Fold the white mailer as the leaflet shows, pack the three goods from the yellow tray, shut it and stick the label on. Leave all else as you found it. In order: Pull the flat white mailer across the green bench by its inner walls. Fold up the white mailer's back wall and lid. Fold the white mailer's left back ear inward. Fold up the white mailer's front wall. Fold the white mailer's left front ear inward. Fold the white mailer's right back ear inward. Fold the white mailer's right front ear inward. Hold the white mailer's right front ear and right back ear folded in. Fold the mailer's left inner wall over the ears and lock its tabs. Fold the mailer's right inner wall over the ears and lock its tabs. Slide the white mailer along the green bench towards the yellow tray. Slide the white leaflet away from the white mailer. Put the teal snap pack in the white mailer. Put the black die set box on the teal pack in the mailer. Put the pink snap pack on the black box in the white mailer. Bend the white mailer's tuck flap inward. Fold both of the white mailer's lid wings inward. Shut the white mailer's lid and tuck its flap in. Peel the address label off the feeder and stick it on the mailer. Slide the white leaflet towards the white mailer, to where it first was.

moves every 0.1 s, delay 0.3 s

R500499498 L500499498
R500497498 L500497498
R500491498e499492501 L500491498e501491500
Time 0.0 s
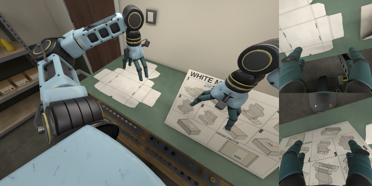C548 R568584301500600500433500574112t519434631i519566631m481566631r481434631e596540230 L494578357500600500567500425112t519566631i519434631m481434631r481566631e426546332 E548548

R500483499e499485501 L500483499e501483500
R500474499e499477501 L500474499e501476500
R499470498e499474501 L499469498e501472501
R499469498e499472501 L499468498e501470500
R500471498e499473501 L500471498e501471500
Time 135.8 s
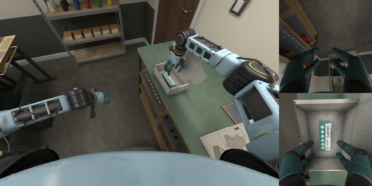C558 R555625370500600500594500535057t519463631i519536631m481537631r481464631e584562299 L446631322502586550400500504030t518523631i519477631m481477631r481523631e380573255 E500558

hold
R508496477
R515492456
R522489438
R524488431e561494458
R525488429499500500500
R524489430
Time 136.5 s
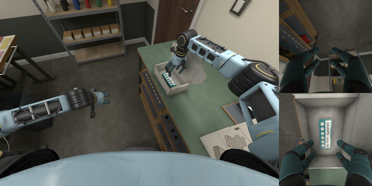C558 R557624365500600501594500535057t519463631i519536631m481537631r481464631e591563295 L446631322502586550400500504030t518523631i519477631m481477631r481523631e380572255 E500558

R523489430
R523488430
R524488430
R525489433
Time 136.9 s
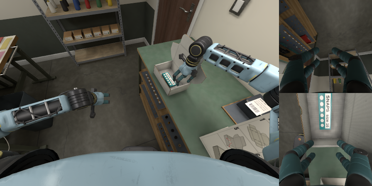C558 R564620344500600502594499535057t519463631i519536631m481537631r481464631e610560281 L446631322502586550400500504030t518523631i519477631m481477631r481523631e380573256 E500558

R530490442
R536492454
R545494471
R554496485
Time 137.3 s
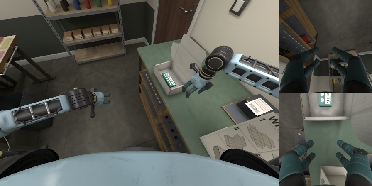C558 R572616322500600502594499535057t519463631i519536631m481537631r481464631e622557263 L446631322502586550400500504030t518523631i519477631m481477631r481523631e380573256 E500558

R562497499
R567497508
R570498513
R570499514
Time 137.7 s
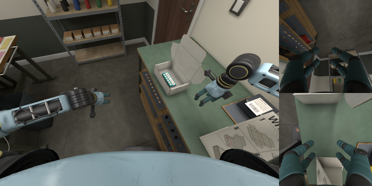C558 R585614311500600501594500535057t519463631i519536631m481537631r481464631e627551247 L446631322502586550400500504030t518523631i519477631m481477631r481523631e380573256 E500558

R569499512
R567499508
R563499499
R558500487
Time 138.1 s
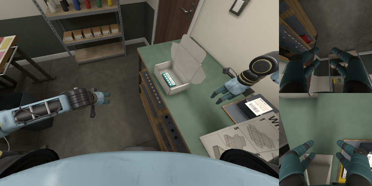C558 R607614314499600500594501535057t519463631i519536631m481537631r481464631e628549241 L446631322502586550400500504030t518523631i519477631m481477631r481523631e380573256 E500558

R551500472
R544501458e500491466
R538501447
R535502440
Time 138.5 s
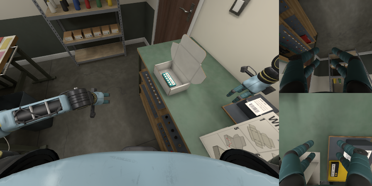C558 R628614315499600500594501535057t519463631i519536631m481537631r481464631e628548239 L446631322502586550400500504030t518523631i519477631m481477631r481523631e380573256 E500558

R534502437
R533502436
R533502435
R532503436
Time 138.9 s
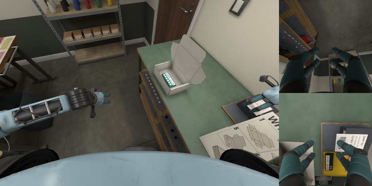C558 R642615300500600501594500535057t519463631i519536631m481537631r481464631e627545226 L446631322502586550400500504030t518523631i519477631m481477631r481523631e380573256 E500558

R531506438499499500500
R528512444
R521527459e495503488
R512541475e501510499
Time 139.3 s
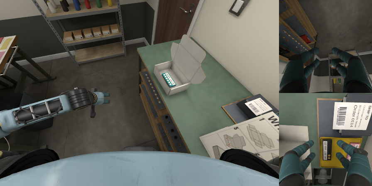C558 R653616280500600501594500535057t519463631i519536631m481537631r481464631e623540212 L446631322502586550400500504030t518523631i519477631m481477631r481523631e380573256 E500558

R505536488e503508504
R501522495e502505503
hold
hold
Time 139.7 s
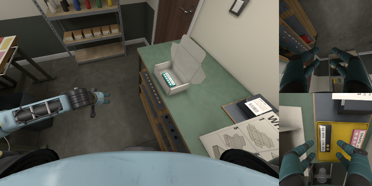C558 R661623265499600500593500536057t519463631i519536631m481537631r481464631e621540207 L446631322502586550400500504030t518523631i519477631m481477631r481523631e380573256 E500558

R499499499
hold
R499504500500501500500
R498514500
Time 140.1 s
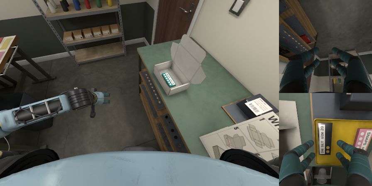C558 R662629264500600500593500536057t519463631i519536631m481537631r481464631e621541208 L446631322502586550400500504030t518523631i519477631m481477631r481523631e380573256 E500558

R497523500500502500500
R497528500
R497528500500502499500
R498526499
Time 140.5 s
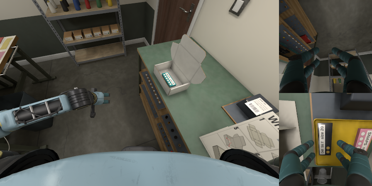C558 R662630264500600500594500535057t519463631i519536631m481537631r481464631e621541209 L446631322502586550400500504030t518523631i519477631m481477631r481523631e380573256 E500558

R501519500
R505511501501500500500
R510504503
R512501504
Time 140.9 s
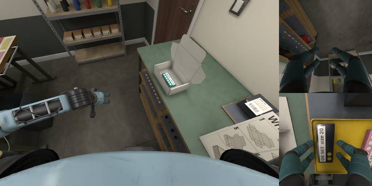C558 R661639264500600500594500533057t519463631i519536631m481537631r481464631e623543212 L446631322502586550400500504030t518523631i519477631m481477631r481523631e380573256 E500558

R511501503
R507504502
R503505500
hold
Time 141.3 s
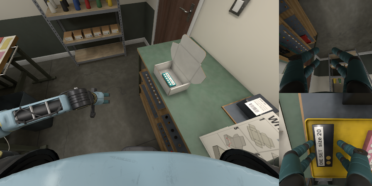C558 R664642265500600500594500533057t519463631i519536631m481537631r481464631e624545215 L446631322502586550400500504030t518523631i519477631m481477631r481523631e380573256 E500558

hold
hold
Rt500512500i500489500m500488500r500511500
Rt500508499i500488498m500488498r500512498
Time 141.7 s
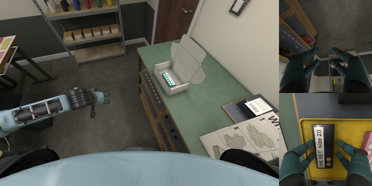C558 R665644266500600500594500533057t519463631i519536631m481537631r481464631e625546217 L446631322502586550400500504030t518523631i519477631m481477631r481523631e380573256 E500558

Rt500516497i500475494m500475494r500525494
Rt500521494i500466488m500467488r500533488
R499495500t500521494i500468489
R499487499m500469489
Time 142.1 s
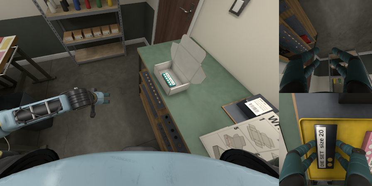C558 R665644266500600500594500533046t519469631i519531631m481531631r481469631e625546217 L446631322502586550400500504030t518523631i519477631m481477631r481523631e380573256 E500558

R499480499
R499476499
R499467499
R499453499
R497444502e492491482
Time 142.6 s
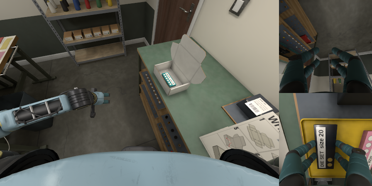C558 R665642266500600500594500533044t519470630i519530631m481530631r481470631e624545215 L446631322502586550400500504030t518523631i519477631m481477631r481523631e379573256 E500558

R494443507
R487453518
R479468533
R471482547
